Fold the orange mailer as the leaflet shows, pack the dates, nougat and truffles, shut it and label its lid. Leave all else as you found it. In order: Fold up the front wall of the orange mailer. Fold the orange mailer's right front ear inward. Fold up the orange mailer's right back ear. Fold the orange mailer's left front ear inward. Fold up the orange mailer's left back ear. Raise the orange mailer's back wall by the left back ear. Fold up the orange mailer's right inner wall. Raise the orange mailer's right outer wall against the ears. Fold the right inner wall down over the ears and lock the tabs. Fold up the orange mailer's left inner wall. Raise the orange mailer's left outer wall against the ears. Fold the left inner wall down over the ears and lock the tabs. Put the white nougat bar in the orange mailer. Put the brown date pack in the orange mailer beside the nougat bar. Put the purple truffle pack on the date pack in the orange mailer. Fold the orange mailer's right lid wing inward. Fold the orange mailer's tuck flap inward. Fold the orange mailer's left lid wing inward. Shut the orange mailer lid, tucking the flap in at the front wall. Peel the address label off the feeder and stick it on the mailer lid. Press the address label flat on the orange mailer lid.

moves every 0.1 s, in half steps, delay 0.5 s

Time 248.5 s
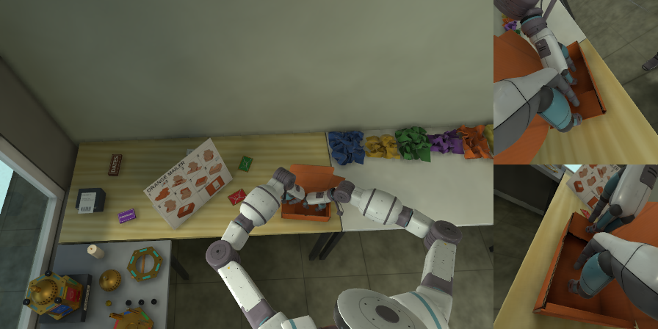C562 R582935424500600500403500526017t522531652i523582653m509554593e700862359 L547918425467594501406467490013t520466653i526419655m509446592e471858339

Ri499506501 L488522503502500481500t500501500i497495500
Rt500493501i499506502 L489524504502500474500t500502500i497495500
Rt500495500i499507501 L489526504502500467500t500503500
Rt500498500i499507501 L489526504502502467500
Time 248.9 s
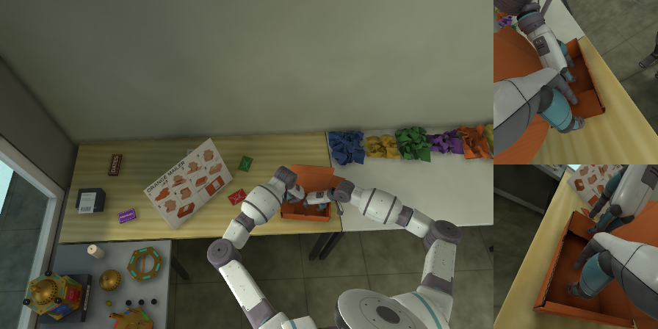C562 R582935424501600500403501526024t521525654i523583654m509554593e699862359 L546918425465594500407465490024t521472654i522411655m509445593e472857339

Rt501500500i499507501 L492520504502502477500t500499500i498497500
Ri499505501 L495514504500500490500t500495499i500505499m500500499
Rt501508499i500498500m500500499 Lt501489498i502512498m500500496
Rt501513498i501493499m500499496 Lt501484497i502520497
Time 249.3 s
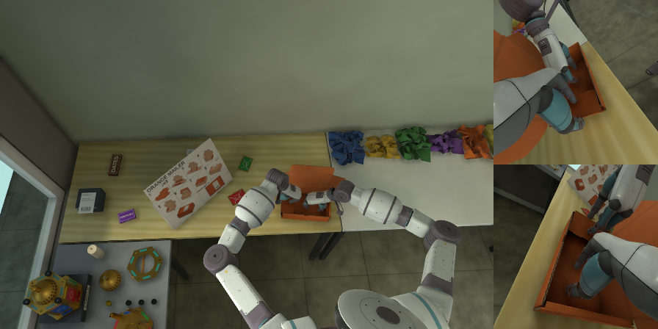C562 R582935424501600500403501526029t521521654i523585654m509554593e699862359 L545920425482598502402482490027t521474653i522408655m509445593e467863333

Rt501516497i501490498 Lt502483497i503520497m500500496
Rm500500496 Lt501486497i502513498m500500496
Ri501492498m500500496 Lt500494499i500504499m500500496
Rt501505500i501495500m500500496 Lt499498500i500500501m500500496
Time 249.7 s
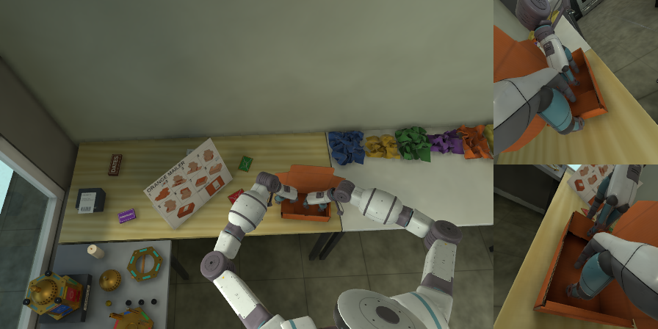C562 R582935424500600500403500526028t521521654i522586654m509554593e700862359 L544921426493600503401493490024t521470652i522407654m509445591e466866330

Rt500502500i500498500m500500496 L503506502t499501501i499498501m500500496
Rt500500501i500500501m500500496 Li499497501m500500496
Rt500499501i500501501m500500496 Lt499500501m500499497
Rt500498501i500502501m500501498 Lt500500501i500498501m500499500
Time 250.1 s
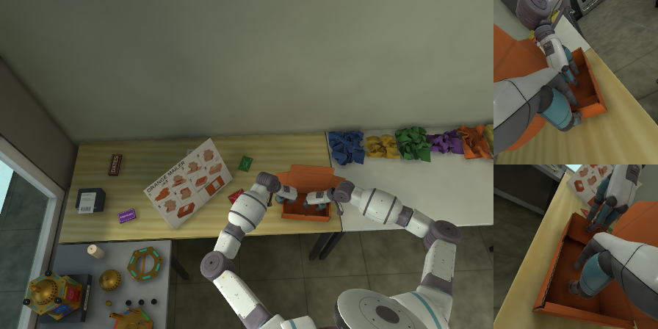C562 R581935424499600500403499526016t522532652i523583653m509554588e700862359 L544922426493600503401493490004t523459651i524423652m509445586e466866330

Rt500497501i499503501m500501501 Lt500501501i499498501m500500503
Rt500496501i499504501m500501503 L500506503499500494500i500499500m500501501
Rm500500505 L500508503502500481500t500499499i500501499m500500499e492512484
Rt500495501i499505501m500500505 L500510503503500472500t500499499m500500498
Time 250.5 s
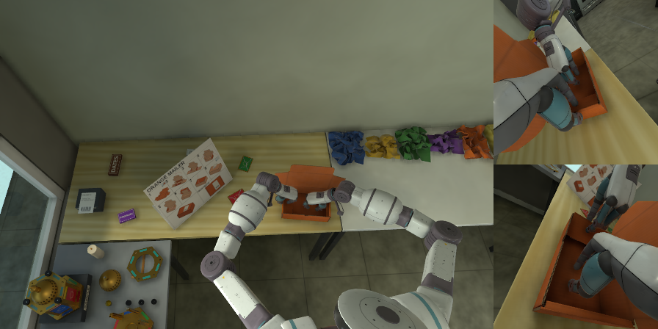C562 R582935424499600500403499526014t522534652i523582654m509554583e700862359 L544922426493600503401493490008t522461652i523420653m509445581e466866330

L502512501503502470500t500499499i500499500
Rm499500503 L509514502502502474500t501500499
L516514502502500481500t501499499i500498500
Rm500500502 L520514503499500494500t502489498i501505499m500501510
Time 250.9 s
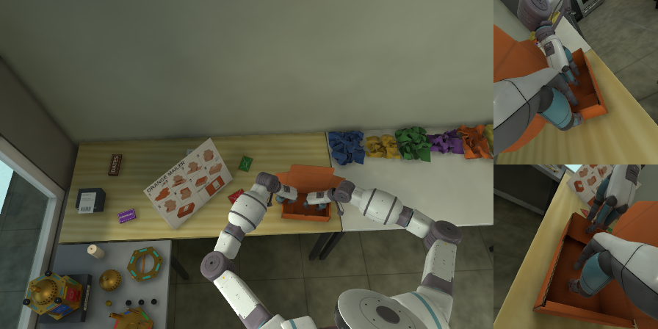C562 R582935424499600500403499526014t522534652i523582654m509555585e700862359 L545922426498600503400498490011t521463653i523419654m509445582e465867328

Rt500495501 L517516500498500513500t503474494i502515496m500501507
L516518502496500525500t505463489i504523493m500500501
Rm500500501 L516520502497500528500t505464489i503519494m500500496
L518520503496500529500t505470490i502513495m500500496
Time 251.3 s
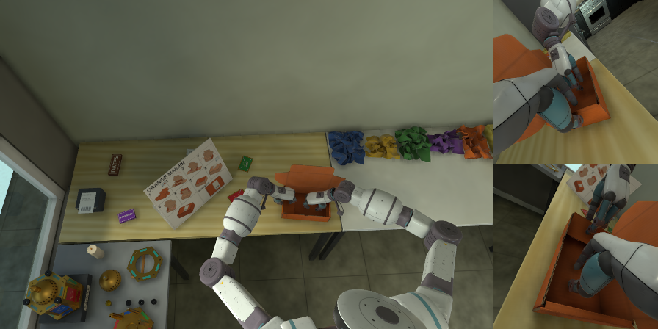C562 R581935424500600500403499526014t522534652i523582654m508554589e700862359 L546923425516599505402516491018t520470653i523418653m509445581e465873324

L515522504497500530500m500500496
L510524503496500525500i502510496m500500496
L504524501
Ri499506501m500500501 L502524501498500506500t505474491m500499498
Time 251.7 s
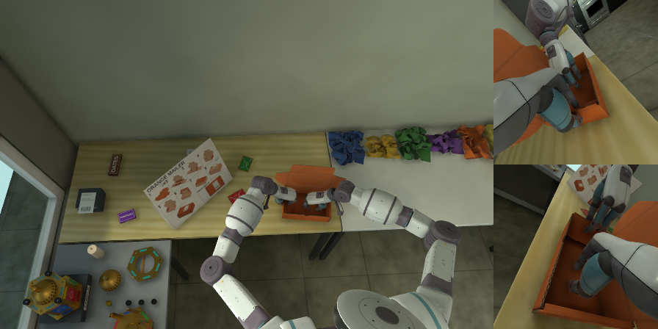C562 R582935424500600500403500526017t521530653i523581653m509554590e700862359 L546924425502600504401502490003t520462652i526432650m509446585e466869327

Lm500499498
L500524503498500503500
L499526502
hold
